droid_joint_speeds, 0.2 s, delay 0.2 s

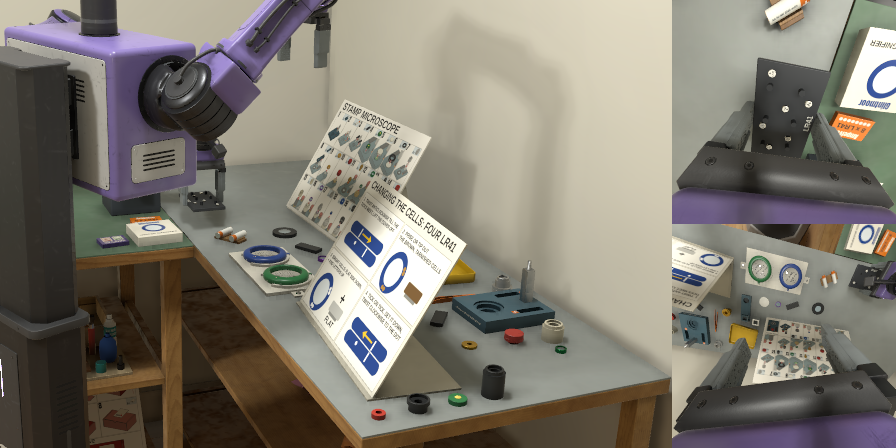R joints 138 17 63 82 102 108 -161, 488 -47 431, 0 0 -100, 0 100 0, 94. L joints 97 53 56 99 70 72 -89, 495 279 62, 0 0 -100, -92 39 0, 75. Torso joints 790. Base. Camera -912 -1469 742, 69 65 -31, 69 -72 4

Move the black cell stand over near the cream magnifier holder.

[-0.01, -0.01, 0.00, -0.02, 0.00, 0.00, -0.01, 0.00, -0.01, -0.01, 0.00, -0.02, 0.01, 0.00, -0.01, 0.32, 0.000, 0.000, 0.000, 0.00]
